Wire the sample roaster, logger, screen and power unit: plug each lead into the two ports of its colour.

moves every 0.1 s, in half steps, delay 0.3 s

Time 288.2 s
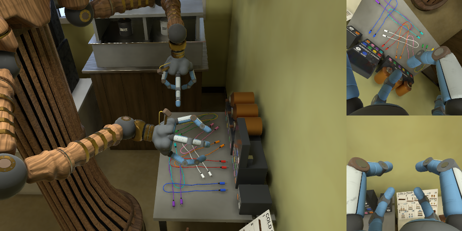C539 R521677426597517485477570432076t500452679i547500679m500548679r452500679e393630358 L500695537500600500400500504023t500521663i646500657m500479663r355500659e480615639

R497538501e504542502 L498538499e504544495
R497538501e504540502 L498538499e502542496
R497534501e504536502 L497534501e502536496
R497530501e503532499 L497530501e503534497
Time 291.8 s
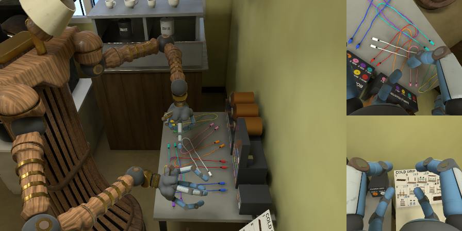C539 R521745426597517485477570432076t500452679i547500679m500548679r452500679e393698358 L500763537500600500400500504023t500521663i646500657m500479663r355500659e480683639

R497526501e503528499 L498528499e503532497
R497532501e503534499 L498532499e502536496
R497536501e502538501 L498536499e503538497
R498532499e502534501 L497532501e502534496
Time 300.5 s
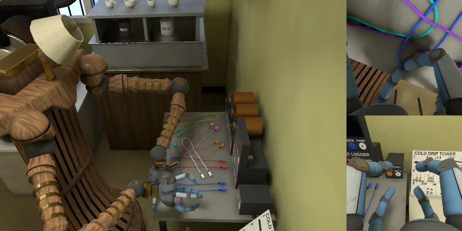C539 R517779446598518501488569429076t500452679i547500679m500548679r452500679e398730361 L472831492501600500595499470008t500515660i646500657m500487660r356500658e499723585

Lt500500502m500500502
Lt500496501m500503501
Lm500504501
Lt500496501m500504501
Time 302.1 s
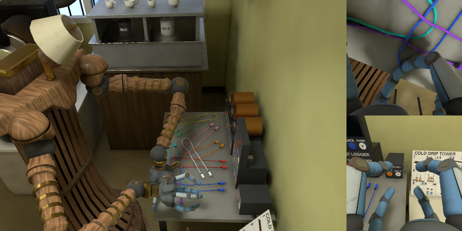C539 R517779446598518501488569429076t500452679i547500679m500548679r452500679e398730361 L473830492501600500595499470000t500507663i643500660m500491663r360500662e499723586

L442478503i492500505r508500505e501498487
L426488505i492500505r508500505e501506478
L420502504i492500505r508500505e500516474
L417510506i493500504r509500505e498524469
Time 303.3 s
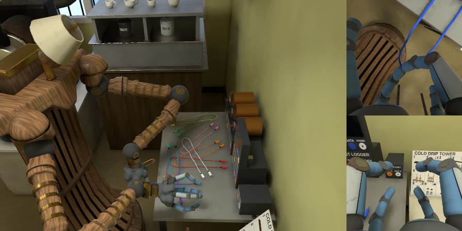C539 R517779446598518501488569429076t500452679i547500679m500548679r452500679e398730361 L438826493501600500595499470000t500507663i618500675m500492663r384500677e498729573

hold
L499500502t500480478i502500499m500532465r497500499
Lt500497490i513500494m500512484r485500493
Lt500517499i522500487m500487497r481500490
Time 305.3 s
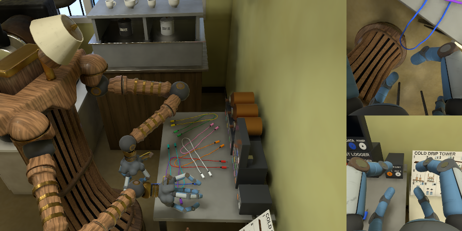C539 R517779446598518501488569429076t500452679i547500679m500548679r452500679e398730361 L436812493501600500595499470044t500532663i646500657m500468663r354500657e499721573

R497494501501500498500 L531496505500496500500t500491500m500511500
L558492508500494500500t500491500
L583490510500490500500t500495500m500505500e501472559
L598490510500486500500t500499500m500501499
L603490509500482500500t500497498i498500502m500505497r502500502
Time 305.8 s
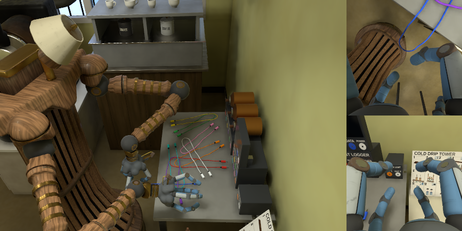C539 R517778445598517501489570429076t500452679i547500679m500548679r452500679e398730360 L439812494500600500596500471037t500528663i646500657m500472663r354500657e500721575

L604488510498480499500t500498500i500499500m500501500r501500500
L604488510498480499500t500498499i498500502m500504498r501500501e494482550
L602488511500478500500t500495497i494500505m500508495r504500503
L603488509501478498500t500500501i501500499m500499501r496500496
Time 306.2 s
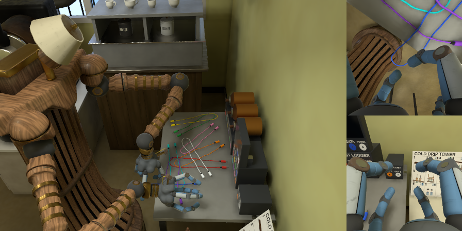C539 R517778446599517501489570429076t500452679i547500679m500548679r452500679e398730360 L460810495500600500598500481025t500523662i646500657m500478662r354500657e499716588

L604490510501478498500r497500497
L603490509501478498500i504500497e497492516
L603488509499478497500e498492510
R497498501 L603488508499478497500e499498502
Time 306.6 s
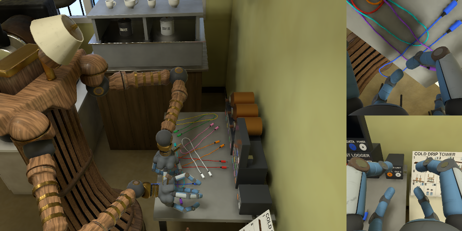C539 R517778446599517501489570429076t500452679i547500679m500548679r452500679e398730360 L483808498499600500600501497015t500519660i642500661m500484659r358500661e498713598

L603488509500480500500e500502500
L603490509500482500500e502500490
L603492509499482497500e503504488
L601496509499484497500e505504478
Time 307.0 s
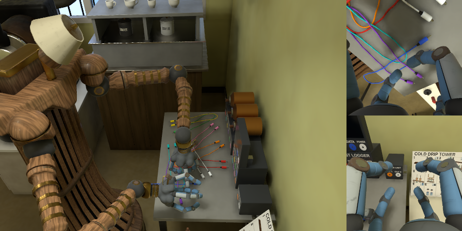C539 R517778446599517501489570429076t500452679i547500679m500548679r452500679e398730360 L506806499500600500599500514022t500521663i646500657m500479663r354500658e497711601

L590514508501488498500
L576530507499492497500
L544538504
L514534502
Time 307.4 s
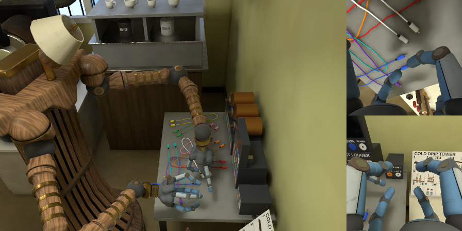C539 R517778446598517501489570429076t500452679i547500679m500548679r452500679e398730360 L529805501499600500596501527022t500521663i646500657m500479663r354500658e497712599

L499518502
hold
L496500500501500498500
hold
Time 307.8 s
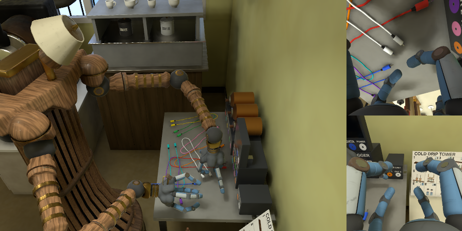C539 R517778446598517501489570429076t500452679i547500679m500548679r452500679e398730360 L540812502499600500595501531022t500521663i646500657m500479663r354500658e498717595

L497500501
L499504508
L500514515500498500500
L503530523500496500500e498512504
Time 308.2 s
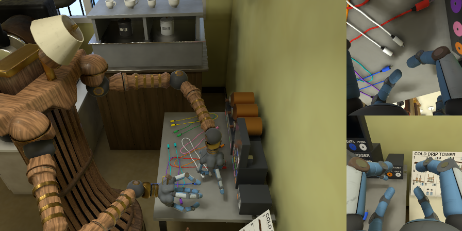C539 R517778446599517501489570429076t500452679i547500679m500548679r452500679e398730360 L540813502500600500595500530022t500521663i646500657m500479663r354500658e498717595

L503542528501494498500e497518507
L503544523501494498500
L500542515500496500500
L500532509
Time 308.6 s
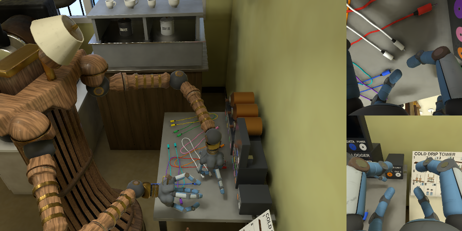C539 R517778446599517501489570429076t500452679i547500679m500548679r452500679e398730360 L541816505500600500595500532022t500521663i646500657m500479663r354500658e497719597

L498526506
L499518502
L499514502
L497508501
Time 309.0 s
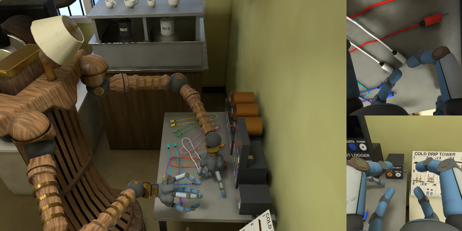C539 R517778446598517501489570429076t500452679i547500679m500548679r452500679e398730360 L541826509500600500594500535022t500521663i646500657m500479663r354500658e497724598

L497506501
hold
hold
Lm501499501
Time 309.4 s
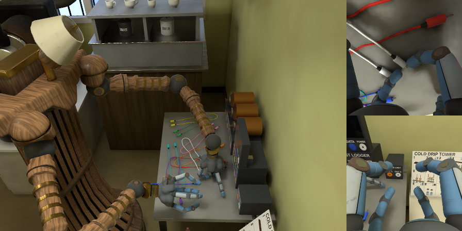C539 R517778446599517501489570429076t500452679i547500679m500548679r452500679e398730360 L541829509500600500594500535022t500521663i646500657m500479662r354500658e496726598

Lm501498501
Lt500497500m501501501
Lt500495500m500504501
Lt500495500
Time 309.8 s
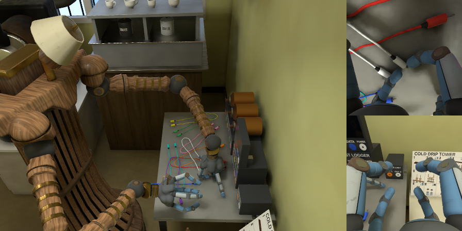C539 R517778446599517501489570429076t500452679i547500679m500548679r452500679e398730360 L541829509500600500594500535022t500521663i646500657m500480662r354500658e496726598

Lt500495500m500505500
Lt500495500m501505500
Lt500495500m501505500
Lt500500499m501502500
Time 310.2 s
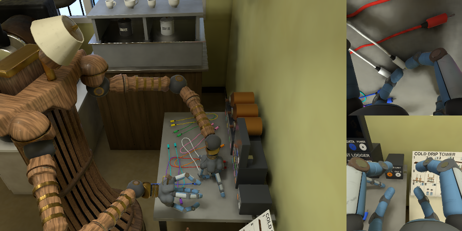C539 R517778446599517501489570429076t500452679i547500679m500548679r452500679e398730360 L541829509500600500594500535013t500516663i646500657m499483663r354500658e496726598

Lt500496497i498500501m501505496r502500502
Li497500502r504500503
Li497500502m500505496r505500504
L497498501i496500504m500506496r504500504
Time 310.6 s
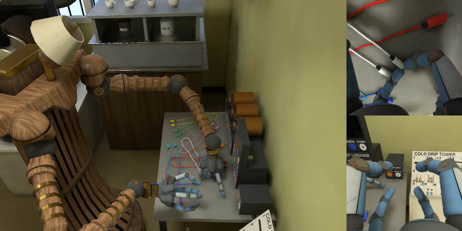C539 R517778446599517501489570429076t500452679i547500679m500548679r452500679e398730360 L541829509500600500594500535008t500513663i646500658m500486664r354500658e496726598

L497496501t500495497m501507496r503500503
L497492501i494500505m501508495r504500503
L497484501t500494496i497500502r502500502
L497474501i497500502m500509493r503500502e502486496
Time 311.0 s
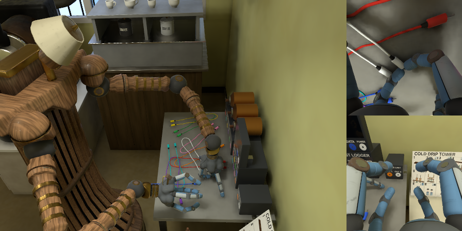C539 R517778446599517501489570429076t500452679i547500679m500548679r452500679e398730360 L541829509500600500594500535006t500512663i643500660m499487663r359500662e496726598

L497464503i495500504m500510493r505500503e503478499
R497500503 L495456507500496500500t500496498i492500505m500506496r504500503e502476505
R490506513500496500500 L488448512498480499500t500496498i493500505m500506496r505500503e498478521
R484510526501492498500 L482440516494460498500t500499503i511500491m500500504r488500491e494476534
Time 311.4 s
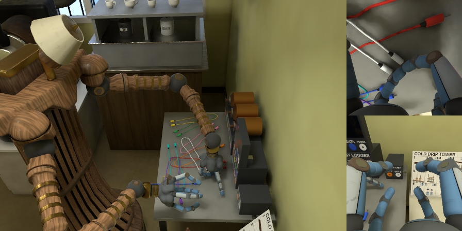C539 R517778446599517501489570429076t500452679i547500679m500548679r452500679e398730360 L541825509500600500594500535000t500508660i639500663m500492659r363500665e496724598

R471520546502486496500 L477444523493446497500t500498503m500501504e491478542
R460530563500478496500 L476456525493438495500m500502503e488486543
R455536574500474496500 L476464525493434495500t500493494i502500498m500511492r498500498e489486541
R461534566502476496500 L478476521495444496500t500494495i492500506m500508493r509500507
